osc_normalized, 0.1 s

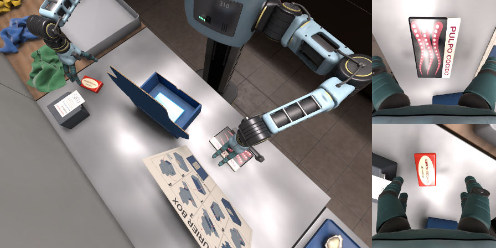R 551 -405 928, 0 0 -100, -99 -17 0, 112, tips 19 -66 131, 19 66 131, -19 66 131, -19 -65 131. L 474 334 893, 0 0 -100, 95 -32 0, 112, tips 19 94 113, 19 -94 113, -19 -94 113, -19 94 114. Base. Camera 680 253 1577, -24 -19 -95, -55 83 -2

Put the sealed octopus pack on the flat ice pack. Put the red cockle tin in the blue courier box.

[0.005, 0.003, -0.018, 0.000, 0.000, 0.000, -1.00, 0.000, 0.019, 0.000, 0.000, -0.015, 0.000, 0.000, -0.015, 0.000, 0.000, 0.017, 0.000, -0.001, -0.002, -0.011, 0.000, 0.000, 0.000, -1.00, 0.000, -0.018, 0.009, 0.000, 0.016, 0.012, 0.000, 0.011, 0.008, 0.000, -0.017, 0.013, 0.000, 0.000, 0.000]
